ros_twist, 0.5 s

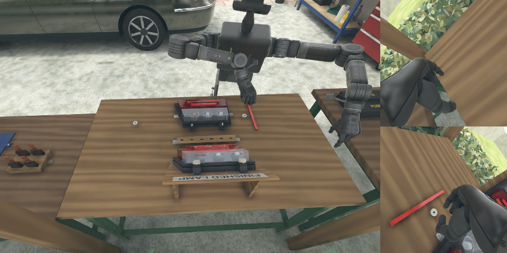R 424 53 91, 2 0 -100, 76 65 1, 7, tips 18 31 106, 18 63 108, 7 43 74, -10 40 66, -21 39 59. L 574 463 72, 0 0 -100, -100 -1 0, 47, tips 15 -5 125, 15 -89 126, 6 -43 74, -10 -40 66, -21 -39 60. Base. Camera 1199 -98 783, -62 -13 -77, -19 98 -1

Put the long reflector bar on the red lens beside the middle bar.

right_twist: {linear: {x: -0.001, y: -0.001, z: 0.000}, angular: {x: 0.00, y: 0.00, z: 0.00}}
right_gripper: {position: 0.007}
right_thumb: {thumb_x: 0.000, thumb_y: 0.000, thumb_z: 0.000}
right_index: {index_x: 0.000, index_y: 0.000, index_z: 0.000}
right_middle: {middle_x: 0.000, middle_y: 0.000, middle_z: 0.000}
right_ring: {ring_x: 0.000, ring_y: 0.000, ring_z: 0.000}
right_little: {little_x: 0.000, little_y: 0.000, little_z: 0.000}
left_twist: {linear: {x: -0.001, y: -0.001, z: 0.001}, angular: {x: 0.00, y: 0.00, z: 0.00}}
left_gripper: {position: 0.047}
left_thumb: {thumb_x: 0.000, thumb_y: 0.000, thumb_z: 0.000}
left_index: {index_x: 0.000, index_y: 0.000, index_z: 0.000}
left_middle: {middle_x: 0.000, middle_y: 0.000, middle_z: 0.000}
left_ring: {ring_x: 0.000, ring_y: 0.000, ring_z: 0.000}
left_little: {little_x: 0.000, little_y: 0.000, little_z: 0.000}
cmd_vel: {linear: {x: 0.005, y: 0.036}, angular: {z: -0.047}}
